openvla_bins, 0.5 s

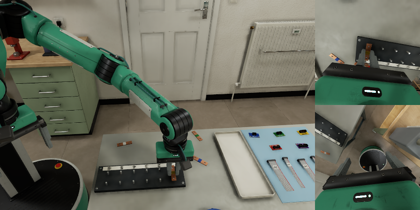R -328 127 514, 1 81 58, -66 44 -61, 110. L 52 220 696, 1 81 59, -100 4 -5, 14. Camera 621, -1 -81 -58

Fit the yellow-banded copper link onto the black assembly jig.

128 128 128 128 128 128 255 129 136 134 128 128 128 0
